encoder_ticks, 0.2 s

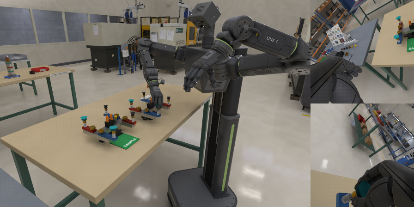R joints 106 25 -120 123 89 -20 -7, 352 54 116, 8 10 -99, -17 98 9, 9, tips 13 26 104, 20 49 105, 6 47 105, -8 35 47, -18 35 43. L joints 68 122 -43 118 111 -71 5, 317 472 350, 0 0 -100, -100 0 0, 81, tips 13 10 103, 18 -89 104, 3 -89 105, -11 -90 102, -24 -88 86. Torso joints 742. Base. Camera 603 1023 521, -22 -91 -36, -97 24 0
3256,2337,678,3446,3060,1817,1969,9,13,26,104,20,49,105,6,47,105,-8,35,47,-18,35,43,2818,3435,1559,3394,3313,1240,2107,81,13,10,103,18,-89,104,3,-89,105,-11,-90,102,-24,-88,86,742,0,0,2048

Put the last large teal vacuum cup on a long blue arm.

3246,2334,671,3443,3035,1824,1982,0,14,39,101,18,43,102,5,42,103,-8,35,47,-18,35,43,2818,3435,1559,3394,3313,1240,2107,81,13,10,103,18,-89,104,3,-89,105,-11,-90,102,-24,-88,86,742,0,0,2048
